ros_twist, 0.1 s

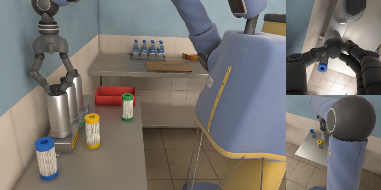R 788 78 242, 0 0 -100, -96 -27 0, 29, tips 0 -28 176, 15 24 177, -15 24 177. Base. Camera 583 807 511, -13 -91 -39, -99 12 5

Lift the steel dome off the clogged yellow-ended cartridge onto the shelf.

twist: {linear: {x: 0.000, y: 0.000, z: 0.000}, angular: {x: -0.04, y: -0.02, z: 1.49}}
gripper: {position: 0.014}
thumb: {thumb_x: 0.000, thumb_y: 0.000, thumb_z: 0.000}
index: {index_x: 0.000, index_y: 0.000, index_z: 0.000}
middle: {middle_x: 0.000, middle_y: 0.000, middle_z: 0.000}
cmd_vel: {linear: {x: 0.000, y: 0.000}, angular: {z: 0.00}}
